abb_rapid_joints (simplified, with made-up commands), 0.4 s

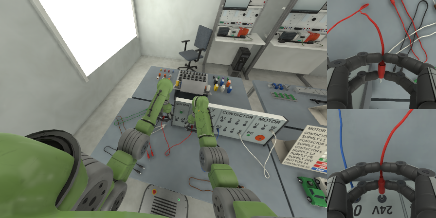R joints -13 20 32 48 127 142 48, 545 -82 941, -17 0 -98, 0 100 0, 0, tips 18 -7 129, 18 7 128, -18 11 131, -18 -12 131. L joints -9 -3 83 27 68 -156 -14, 509 124 1054, -14 0 -99, 0 100 0, 0, tips 18 9 130, 18 -6 129, -18 -12 132, -18 11 132. Torso joints 819. Base. Head 14 50. Camera 110 19 1661, 62 16 -77, 25 -97 0
T_ROB_R: MoveAbsJ [-13.0,19.8,32.1,48.3,126.6,142.0,48.0], v10, fine, tool0;
T_ROB_R: g_MoveTo 0.0;
T_ROB_R: Set_thumb [18.4,-7.4,129.2];
T_ROB_R: Set_index [18.4,7.0,128.3];
T_ROB_R: Set_middle [-18.4,11.2,130.5];
T_ROB_R: Set_ring [-18.4,-11.6,131.0];
T_ROB_L: MoveAbsJ [-9.1,-2.5,83.2,27.3,68.1,-155.7,-13.6], v10, fine, tool0;
T_ROB_L: g_MoveTo 0.0;
T_ROB_L: Set_thumb [18.4,8.9,130.1];
T_ROB_L: Set_index [18.4,-6.4,129.4];
T_ROB_L: Set_middle [-18.4,-11.6,131.9];
T_ROB_L: Set_ring [-18.4,11.2,131.7];
Set_torso [818.5];
Set_base [0.0,0.0,0.0];
Set_head [14.5,50.2];

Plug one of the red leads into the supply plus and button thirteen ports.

T_ROB_R: MoveAbsJ [-12.7,22.7,28.2,47.9,129.4,138.3,50.9], v40, fine, tool0;
T_ROB_R: Set_thumb [18.4,-1.0,125.3];
T_ROB_R: Set_index [18.4,-3.8,122.3];
T_ROB_R: Set_middle [-18.4,-4.7,121.8];
T_ROB_R: Set_ring [-18.4,5.3,121.4];
T_ROB_L: MoveAbsJ [-9.1,-2.4,83.1,27.3,68.0,-155.7,-13.7], v10, fine, tool0;
T_ROB_L: Set_thumb [18.4,3.7,126.9];
T_ROB_L: Set_index [18.4,1.8,125.1];
T_ROB_L: Set_middle [-18.4,2.6,124.5];
T_ROB_L: Set_ring [-18.4,-2.9,124.2];
Set_base [-0.1,-0.1,0.0];
